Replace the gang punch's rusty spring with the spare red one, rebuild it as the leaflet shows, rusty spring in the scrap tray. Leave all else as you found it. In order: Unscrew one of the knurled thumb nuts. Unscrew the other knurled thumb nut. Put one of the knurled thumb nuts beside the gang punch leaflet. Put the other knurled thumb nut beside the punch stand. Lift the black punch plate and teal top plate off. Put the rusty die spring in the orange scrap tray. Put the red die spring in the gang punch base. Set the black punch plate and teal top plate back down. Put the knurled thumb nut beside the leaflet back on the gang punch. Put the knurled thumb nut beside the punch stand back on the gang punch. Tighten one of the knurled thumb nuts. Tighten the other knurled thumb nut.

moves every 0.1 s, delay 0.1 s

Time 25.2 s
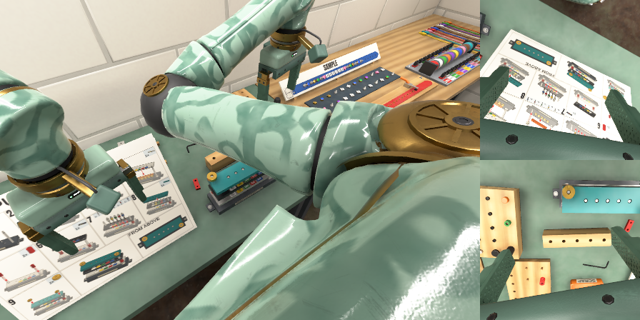C551 R521583367501600500433501426110e474553318 L445590289501600499433500426110e398522235 E452551

hold
B500499501
B498495502
B497491504
R502500500 B496486507
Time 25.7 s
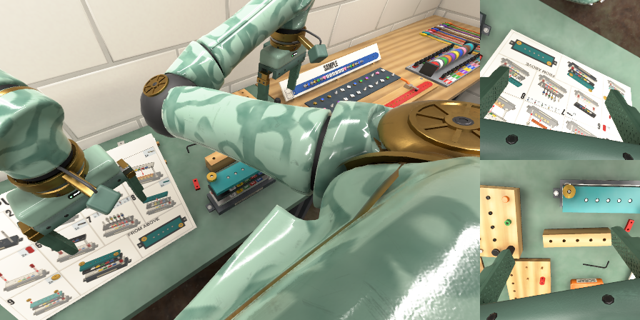C551 R521583367501600500433501426110e474553318 L445590289501600500433500426110e399522235 E452551

B494481510
L501500500 B492477512
B491473513
B490469516
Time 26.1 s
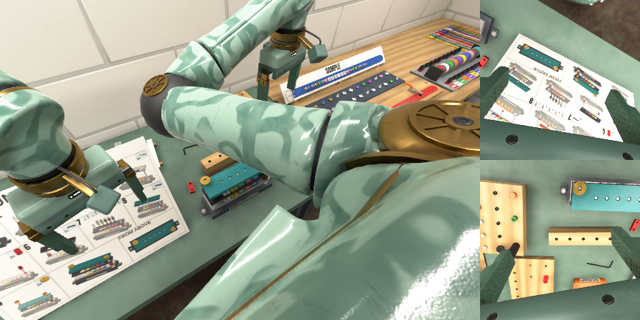C551 R521583367501600500433501426110e473553318 L445590289501600499433500426110e397522234 E452551

B490466518
B489462519
B488460520
L501499500 B487458521
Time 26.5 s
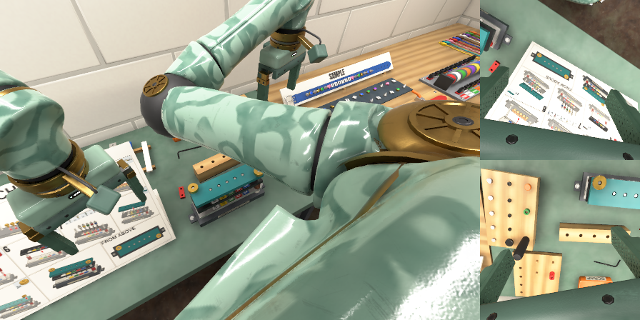C551 R521583367501600500433501426110e473553317 L445590289501600499433500426110e397522234 E452551

B486456522
B486455522
B486454523
B486454523
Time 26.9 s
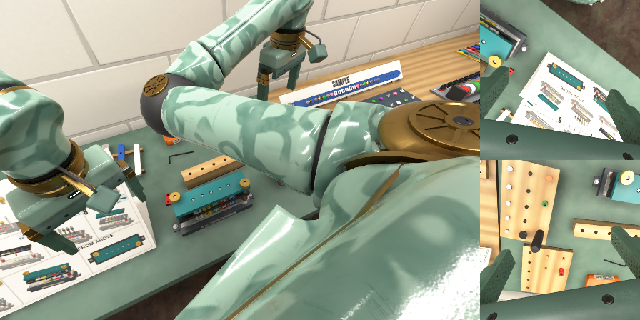C551 R521583367501600500433501426110e472553317 L445590289500600500433500426110e396522234 E452551

B486454523
B487456522
B487457522
B487458521
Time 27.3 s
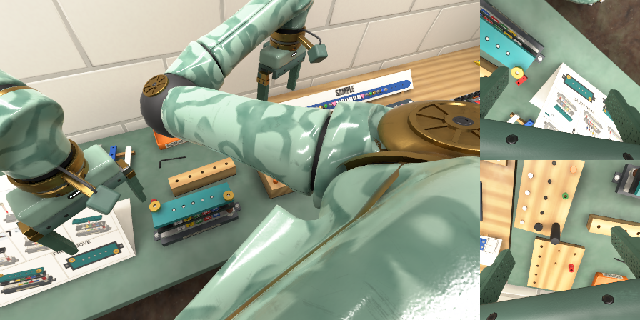C551 R521583367501600500433500426110e472553317 L445590289500600499433500426110e396522234 E452551

B488461519
B489464518
B489467517
B491471515
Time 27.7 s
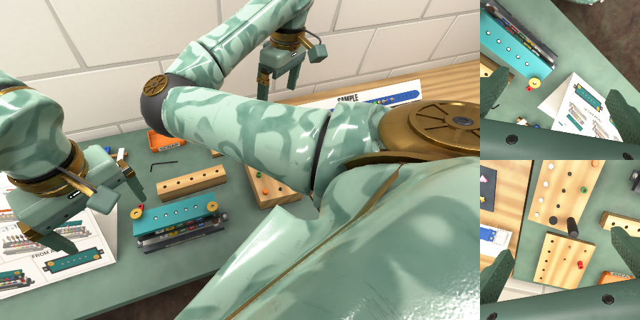C551 R521583367501600500433500426110e473553317 L445590289500600499433500426110e397522234 E452551

R500499499 B492475512
B493479510
B495483508
B496488506
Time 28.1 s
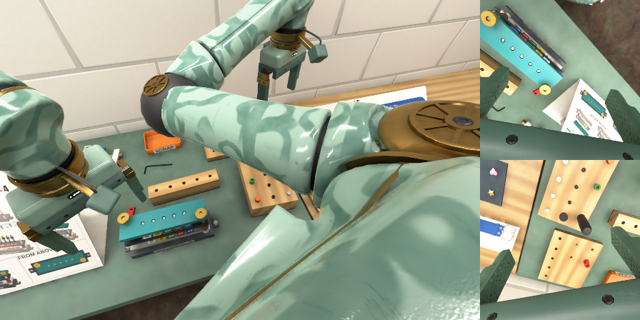C551 R521583367501600500433500426110e473553318 L445590289500600499433500426110e397522234 E452551

B497493504
hold
hold
hold
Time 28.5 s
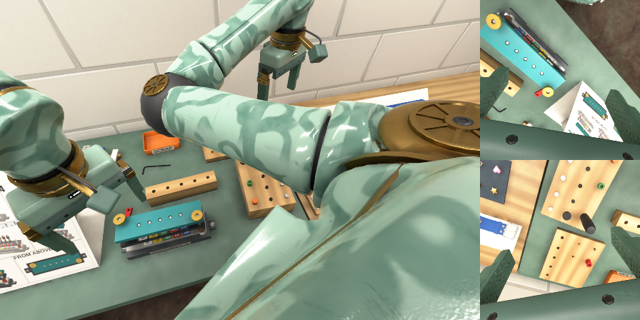C551 R521583367501600500433500426110e474553318 L445590289500600499433500426110e398522235 E452551

hold
hold
hold
hold
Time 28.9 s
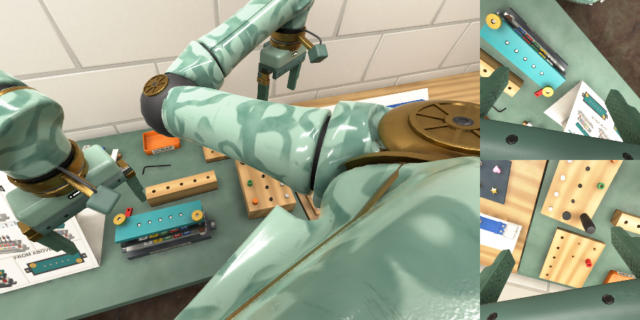C551 R521583367501600500433500426110e474553318 L445590289500600499433500426110e398522235 E452551

hold
R500504500e500505501 L500504500e500501501
R500512500e499513501 L500512500e501506501
R500519500e498520502 L500520500e500512502
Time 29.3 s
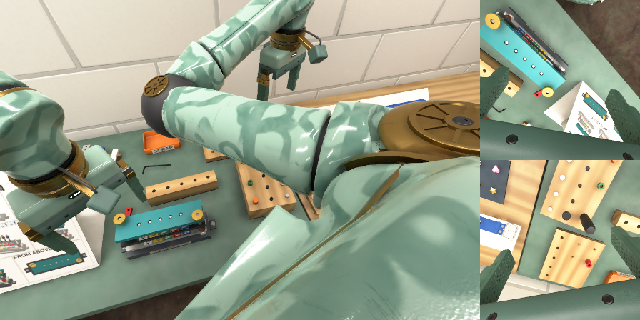C551 R521584367501600500433500426110e474553318 L445591289500600500433500425110e399520235 E452551

R500524500e498525502 L500524500e499517503
R500525500e498526502 L500525500e499519503
R500524500e498524502 L501523499e498518503
R501519499e497520503 L501519499e498517503
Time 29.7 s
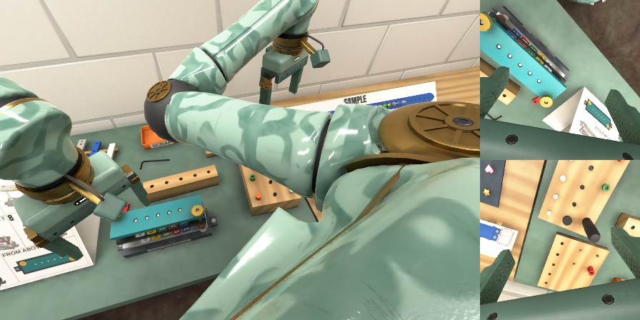C551 R523586365501600500433500426110e475556318 L447592287500600499433500425110e400519235 E452551

R501519499e497520503 L500519500e498517503
R500519500e497519503 L500519500e498517503
R500518500e497518503 L500518500e498516503
R500517500e497517503 L500517499e498515503
